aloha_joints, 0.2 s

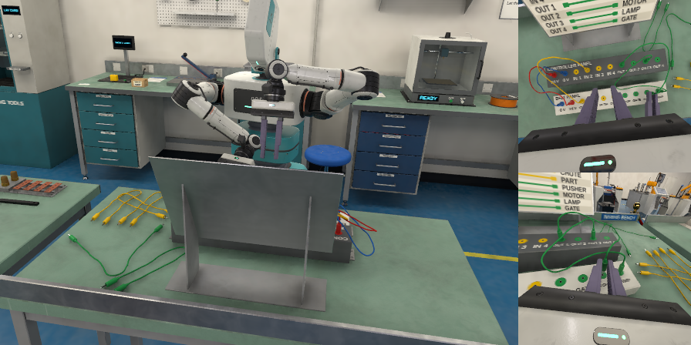R joints 102 -6 -124 113 -142 98 138, 497 3 93, 90 -11 -42, -13 -99 -1, 12. L joints 123 40 -100 100 -80 91 71, 504 193 266, 31 7 -95, 21 -98 0, 30. Torso joints 354. Base. Camera 1649 616 725, -85 -34 -39, -38 92 3
[2.155, 0.692, -1.742, 1.750, -1.402, 1.597, 1.242, 0.24, 1.782, -0.103, -2.158, 1.975, -2.481, 1.716, 2.404, 0.10, 0.354, 0.000, 0.000, 0.000]

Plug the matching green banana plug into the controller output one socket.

[2.155, 0.692, -1.741, 1.750, -1.402, 1.597, 1.243, 0.24, 1.774, -0.106, -2.164, 1.971, -2.487, 1.717, 2.409, 0.00, 0.354, 0.000, 0.000, 0.000]
